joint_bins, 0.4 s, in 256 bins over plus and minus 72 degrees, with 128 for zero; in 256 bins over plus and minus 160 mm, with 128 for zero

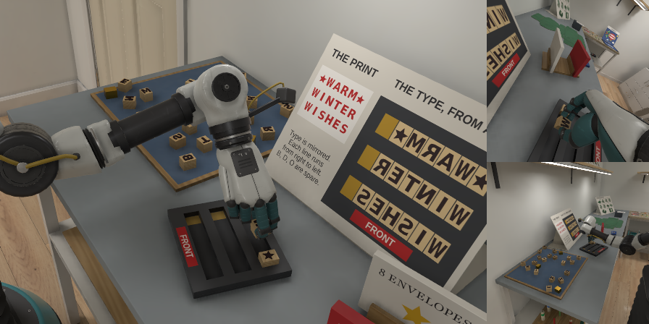R joints 38 27 67 -16 -100 95, 497 -562 62, 13 -5 -99, -35 -94 0, 17, tips 16 30 124, 24 61 126, 6 63 125, -10 43 56, -22 42 51. Torso joints 312. Base. Camera 66 -984 635, 54 59 -60, 77 -64 6

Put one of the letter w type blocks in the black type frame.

128 128 128 128 128 130 5 128 128 128 128 128 128 128 128 128 128 128 128 128 128 128 128 128 128 128
